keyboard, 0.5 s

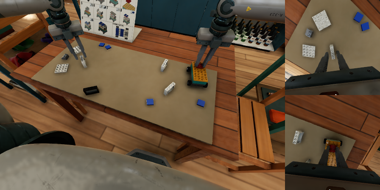R 292 428 466, 0 100 1, 99 0 -16, 25. L -340 442 544, 0 100 0, 91 0 42, 34. Base. Camera 516, 0 84 55, 100 0 0

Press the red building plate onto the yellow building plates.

R> r10 w1 x10
